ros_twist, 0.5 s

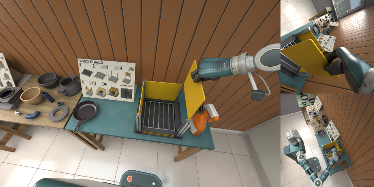R 515 -182 1200, 46 8 -89, -5 100 7, 0, tips 15 39 124, 24 53 125, 6 54 125, -10 43 56, -22 42 51. Base. Camera 127 7 1559, 60 10 -79, 17 -99 0

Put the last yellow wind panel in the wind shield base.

twist: {linear: {x: 0.002, y: -0.004, z: -0.029}, angular: {x: 0.02, y: 0.01, z: 0.00}}
gripper: {position: 0.000}
thumb: {thumb_x: 0.000, thumb_y: 0.000, thumb_z: 0.000}
index: {index_x: 0.000, index_y: 0.000, index_z: 0.000}
middle: {middle_x: 0.000, middle_y: 0.000, middle_z: 0.000}
ring: {ring_x: 0.000, ring_y: 0.000, ring_z: 0.000}
little: {little_x: 0.000, little_y: 0.000, little_z: 0.000}
cmd_vel: {linear: {x: 0.000, y: 0.000}, angular: {z: 0.000}}
